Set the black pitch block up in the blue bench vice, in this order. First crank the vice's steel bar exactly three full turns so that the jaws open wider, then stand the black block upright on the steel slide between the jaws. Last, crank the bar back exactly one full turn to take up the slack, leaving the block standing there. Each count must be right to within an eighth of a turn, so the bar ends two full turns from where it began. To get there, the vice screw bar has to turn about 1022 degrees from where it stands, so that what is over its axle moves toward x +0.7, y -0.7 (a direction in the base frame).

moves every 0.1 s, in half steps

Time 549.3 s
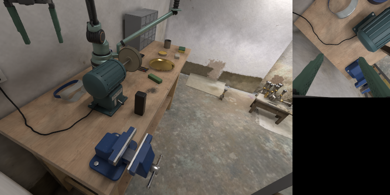C542 R424551360500600500593500535080

hold
R515506495498506501500
R541514489496514500500
R575526480491526500500
R602540473486538498500
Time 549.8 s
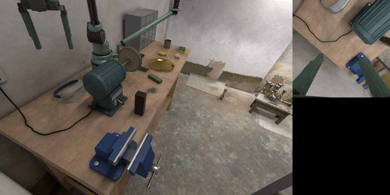C542 R432553358500600497597501526080

R618550468484546494500
R624554467485550492500
R625558469485554487500
R625560469486554485500
R623564470486556480500
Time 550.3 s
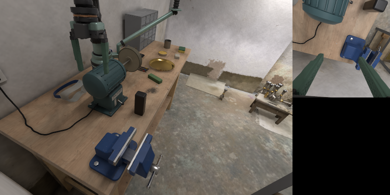C542 R463568350504598483598493482080

R624570472489558477500
R620572473491558476500
R620576473493560472500
R617580475494560469500
R613584477495560467500
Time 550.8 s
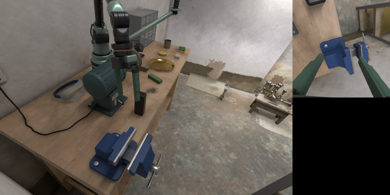C542 R496589342515594471567469433080

R609588477499562465500
R606594476502562463500
R598598477502560463500
R590604479504558462500
R582612481507558463500
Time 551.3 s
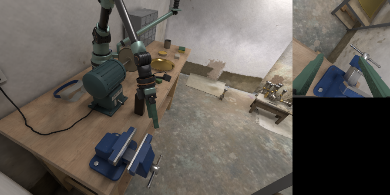C542 R519612337525590463517459410080

R573614481508554465500
R556616482507548468500
R540612485507540472500
R523594489506530480500
R512572492502520486500
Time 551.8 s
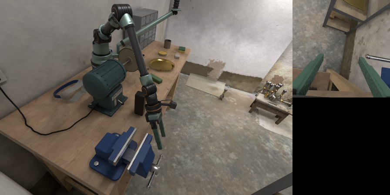C542 R531640333532585459471467410080

R502546495500512491500
R501518497
hold
R500500500
hold
R495514485498506496500
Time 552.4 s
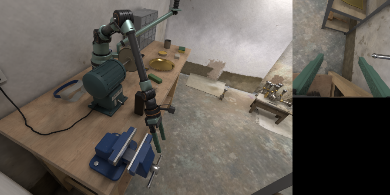C542 R532646332533584457465469412080

R488532461495516489500
R493536448489514487500
R505522446482502491500
R513482472479488499500
R513432509483480506500
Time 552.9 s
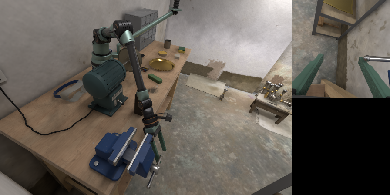C542 R532650322537576447459462417080

R509400523493480512500
R506388508501484515500
R500400482510494515500
R496414460516502515500
R489428435518510509500
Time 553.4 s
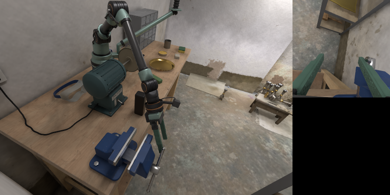C542 R530626321530585457469466411078

R484444415516518506500
R485474414514520502500
R484498421513522498500
R489518430508524494500
R492532437505526491500
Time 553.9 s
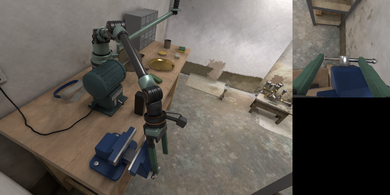C542 R525623303522590462452476416079

R508528470497518490500
R524510513493506490500
R535498550490498489500
R537498569487490491500
R541510580483482493500
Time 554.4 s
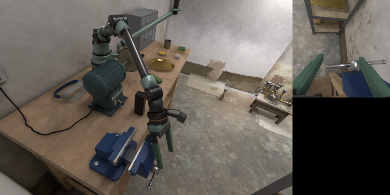C542 R532626309529584455447475419080

R539524590484480494500
R532538595487482495500
R519558586493488495500
R505580566500496496500
R489592532504504498500
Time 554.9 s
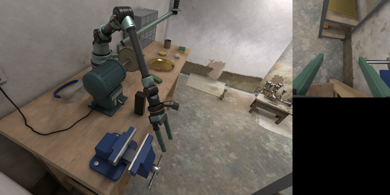C542 R537641330538579452454471416080

R472592493504508500500
R473568462495502503500
R488530448483488506500
R500478467477480509500
R507428505483476510500
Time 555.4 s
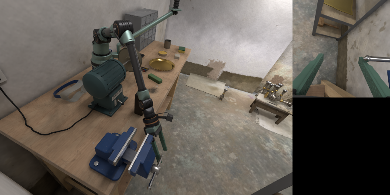C542 R533650322538576447459462417080

R508402521493480512500
R506392508502486514500
R500404482511494514500
R497416457516502515500
R490428434518510509500
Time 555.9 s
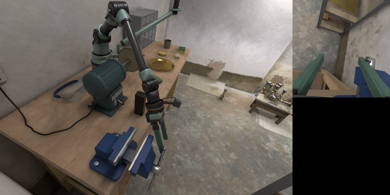C542 R530626320530585456469465411078

R484446415516518506500
R485474414514522502500
R486498420513524498500
R490518429508524494500
R495534438505524491500
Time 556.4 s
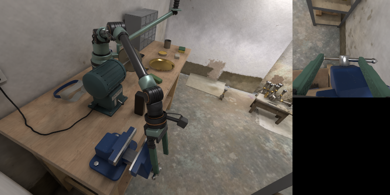C542 R526623302522590462452476416079

R508528470497518490500
R523510511493506490500
R533498546491498491500
R537496562489492490500
R542506578483484493500
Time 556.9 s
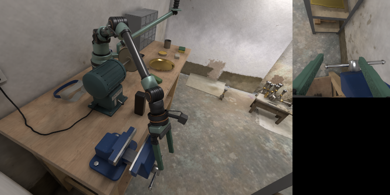C542 R532626308529585455446476419080

R541522589483480493500
R532536595486482494500
R522554587493488495500
R509576573500494496500
R491592542504502498500
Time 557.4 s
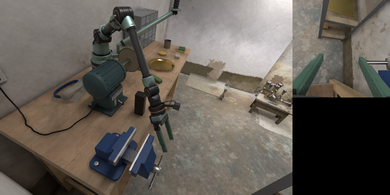C542 R537640329538579452454471416080

R475592499504506500500
R473572466497502504500
R484538448485492505500
R499488461477482507500
R505438497480476510500
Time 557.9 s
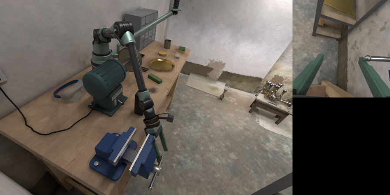C542 R534650321538576447459463417080

R508406521491478513500
R505392511501484515500
R501398488510492515500
R498414463516500515500
R491426440516508510500
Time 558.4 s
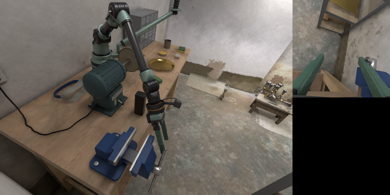C542 R531627321530585457470465411078

R485440418516516506500
R484468412514522502500
R484494421513524498500
R485514427508526494500
R492530437505526491500
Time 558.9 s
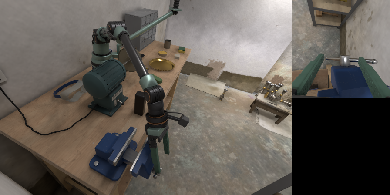C542 R527624301522590462451477416079

R496532451503520492500
R500518471500510496500
hold
hold
hold
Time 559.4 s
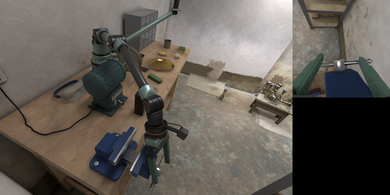C542 R526627296522590461444479420080

R514498520496498495500
R526494541492498493500
R530492554491498491500
R535500563489490492500
R541510580484482494500
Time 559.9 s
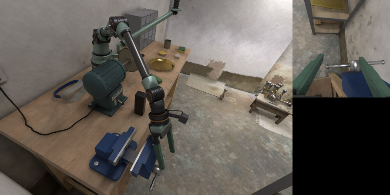C542 R532626306528585456446476420080

R540524592484480494500
R532538595488482494500
R518560584493490495500
R504582569500496496500
R488592535504502498500
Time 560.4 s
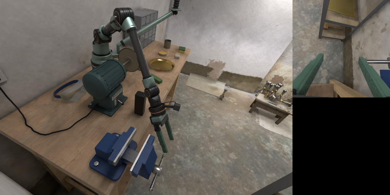C542 R538641329538579452454471416080

R474590492503506501500
R475566461495502503500
R488530448483490506500
R500478467479480508500
R506428504483476510500
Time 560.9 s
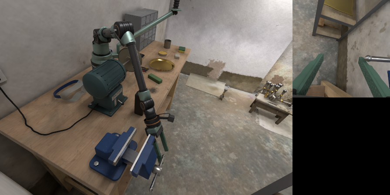C542 R535650321538576447460463417080

R506402522493480512500
R506394508502486514500
R500406482510494515500
R495416458516500515500
R489428435516510510500
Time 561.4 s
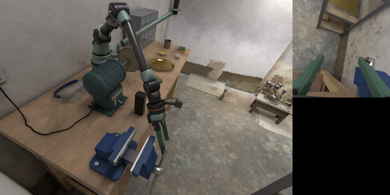C542 R532626319530585457470465411078

R483446417516518506500
R484476417514522502500
R484500421513524498500
R488520428508526494500
R495534438505526491500
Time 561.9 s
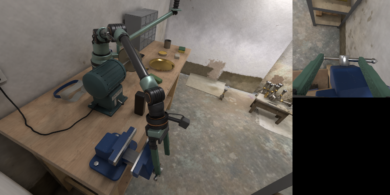C542 R527624300522590462450477416079

R507528468499518489500
R521510508493508490500
R530498539492500493500
R533494551491494491500
R536504565488488493500
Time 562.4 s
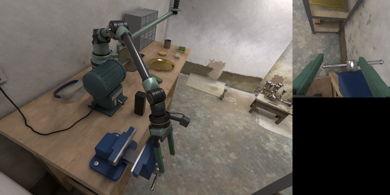C542 R532626304527586457445477420080

R540514583483480493500
R535528592484480494500
R529544593488484494500
R516566579497492495500
R500586560503500496500
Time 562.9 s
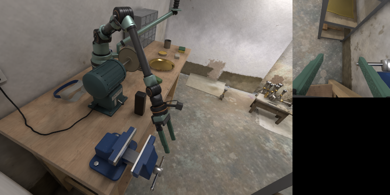C542 R539637327538579452455471416080

R481594520504504500500
R469588482501506502500
R478556455491498504500
R494514450480486505500
R503460479477478509500
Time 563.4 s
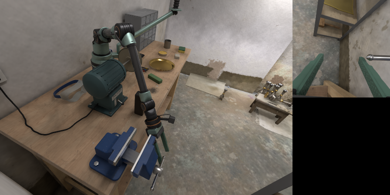C542 R535651321538576448459463417080

R506420513486476511500
R505400520496482515500
R503394501505488515500
R500406476514496515500
R495418452518504514500
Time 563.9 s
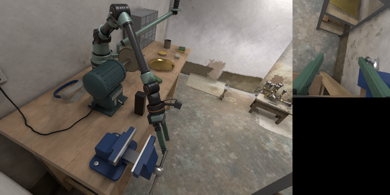C542 R533629321532584456471464411079

R488432428515512508500
R483452413515520504500
R486482416513522500500
R487504422509524496500
R492524433505524493500
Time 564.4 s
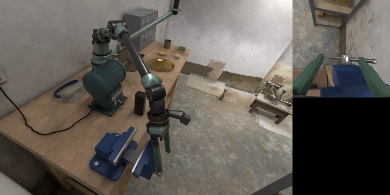C542 R528623302522590462453476415079

R497534444503524492500
R511522477497514490500
R522506518494504492500
R529496542492498493500
R530496550492496493500
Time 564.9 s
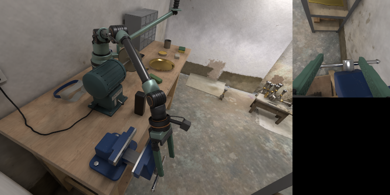C542 R532626303526587458445477420080

R535504563488488493500
R541514580483480493500
R537528591484480494500
R530544594488484494500
R515566582497492495500
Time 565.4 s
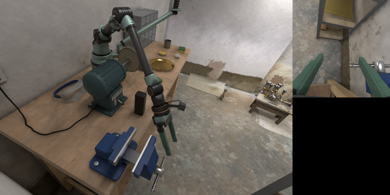C542 R540633324538579452455470416080

R500586560503500496500
R483592519504504500500
R472588483501506502500
R477556456491498504500
R491516449480486505500
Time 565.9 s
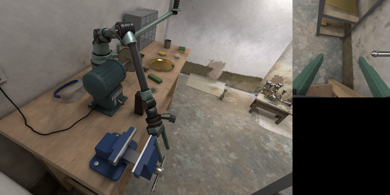C542 R536652323537578450456468416080

R503460479477478509500
R506418513486476511500
R505400520495482513500
R503394501504488513500
R498408477514496515500
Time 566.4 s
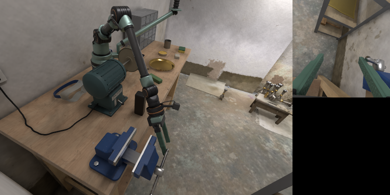C542 R535632323535580452471461413080

R495420452518504514500
R487434426517512507500
R483452413515520504500
R485486418513522500500
R483506424512526497500
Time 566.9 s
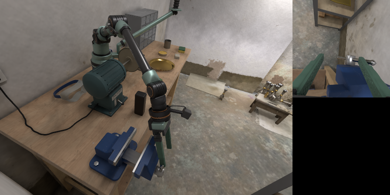C542 R530621307525589461461472412079

R488512448507518497500
R494506474501508497500
R499502494
hold
R501498502
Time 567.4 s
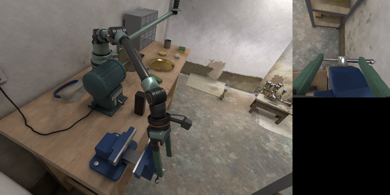C542 R529623300523589461453475415080

R497484512500492504500
R492464526501482511500
R485446552502464519500
R476434576504448527500
R470436594506438531500
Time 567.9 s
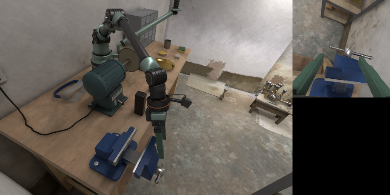C542 R525610313519593468484471406080

R468444604508432531500
R466454609508428530500
R465462612509426529500
R463472617511426528500
R463478617514426524500
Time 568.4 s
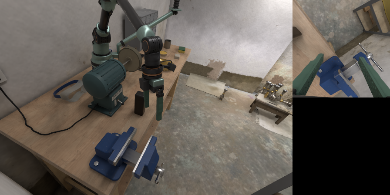C542 R515600341510598485551481416080

R461486618513426523500
R462494620513428518500
R465504612511436514500
R468510600512444512500
R475514581509458509500
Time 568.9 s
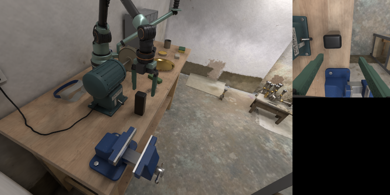C542 R506600369502600498590497457080

R482516560507472505500
R491512533504486505500
hold
R498502501
hold
R500502500
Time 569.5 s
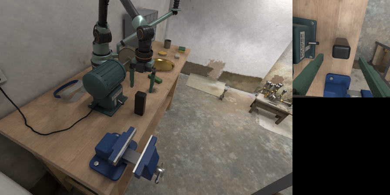C542 R504602375500600500594500465080

R501528502500502500500
R499564503500504500500
R499590503
R500598500
R500580500
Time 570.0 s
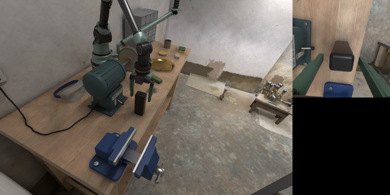C542 R504616376500600500593500464080

R498552501
R500522500
hold
R502500499
R500500500500500500460
R500500500500500500460
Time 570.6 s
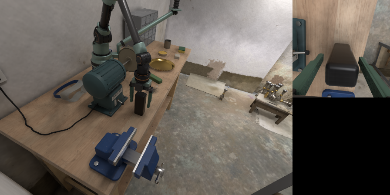C542 R504625376500600500593500464080

R500500500500500500460
R500500500500500500460
R500500500500500500460
R500500500500500500490
R500500500500500500490
R500500500500500500490
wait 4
R501482497500506500500
R505464491500516500500
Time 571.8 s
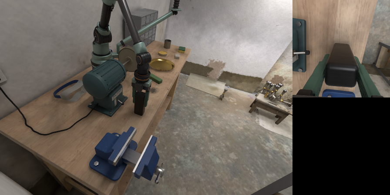C542 R504625376500600500593500463050

R511442477500536500500
R518430465500554500500
R526428452500570500500
R528436442500582500500
R527446436499588498500
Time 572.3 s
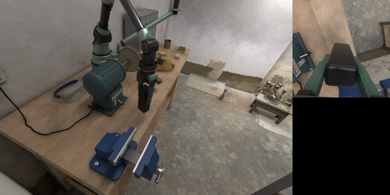C542 R509608366499600501562501421050

R527454432497590499500
R525462428499588498500
R522466421500588500500
R514472413500584500500
R504480412497576499500
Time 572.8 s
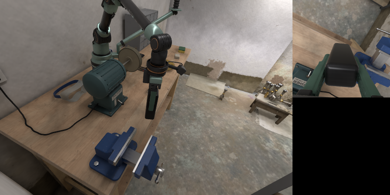C542 R515599346499600501488501401050

R495488425497556499500
R489494445497534499500
R492498470497516499500
R497498490
hold
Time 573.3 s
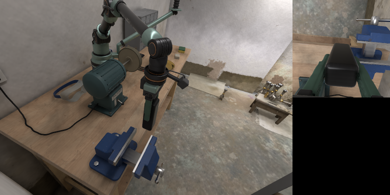C542 R513598334500600500459500409050

hold
hold
R489500477
R477504451
R468510438
R469514435500500500500
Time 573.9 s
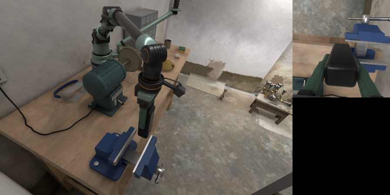C542 R509599325500600500459500409050

R469518435497500499500
R470526437494500496500
R471532443491500495500
R477534456492500497500
R485530469492500497500
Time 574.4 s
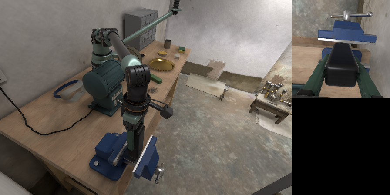C542 R502607310502600495459496409050

R492522484
R497512495
R500506500
R500506500500500500530
hold
hold
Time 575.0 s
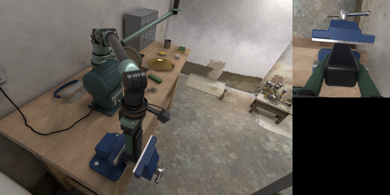C542 R501609309503600494459495409052

hold
hold
hold
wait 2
R535470472482508491500
R566442448465516482500
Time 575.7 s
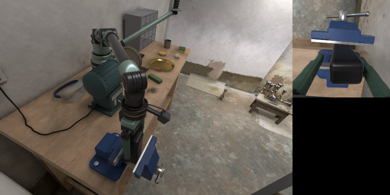C542 R503608307505599490457492410080

R565436446463520478500
R545452460473518482500
R534474484481516483500
R530492503483514484500
R526504517486512485500
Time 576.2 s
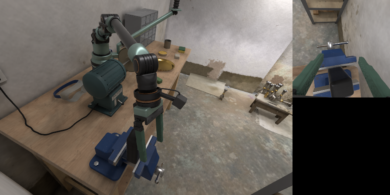C542 R515598300517593466443481420080

R534514524486508485500
R549528538481500484500
R562548550477492484500
R567568561475486485500
R570584566476482487500
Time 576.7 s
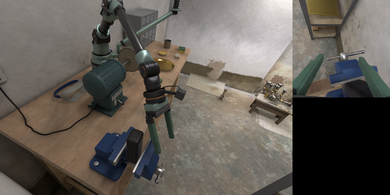C542 R527605309529582451439477424080

R569596565477478489500
R561600553478480491500
R539596535480486492500
R518586514485492492500
R505574496489496496500
